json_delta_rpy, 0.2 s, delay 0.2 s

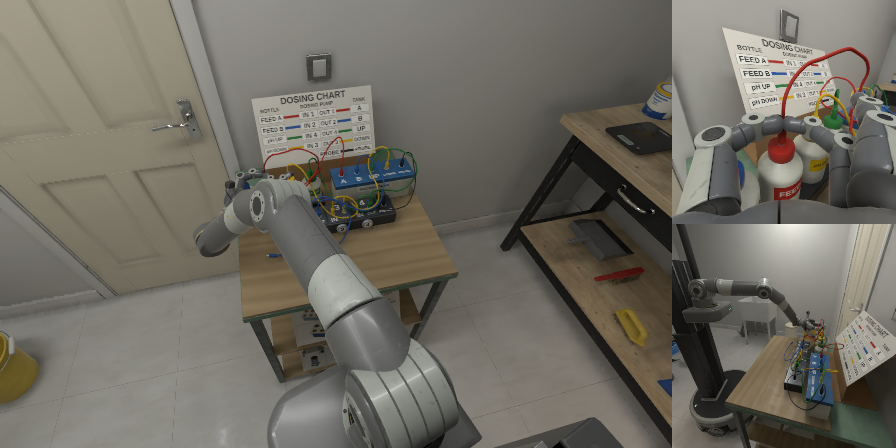R 837 -48 943, 58 -81 12, -81 -58 -1, 0, tips 0 -12 158, 30 95 177, 0 8 161, -30 95 176. Base. Head -28 50. Camera 7 121 1664, 57 -30 -77, -46 -89 0

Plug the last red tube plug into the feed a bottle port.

{"arm": {"position": {"x": -0.3, "y": 0.4, "z": -0.8}}}
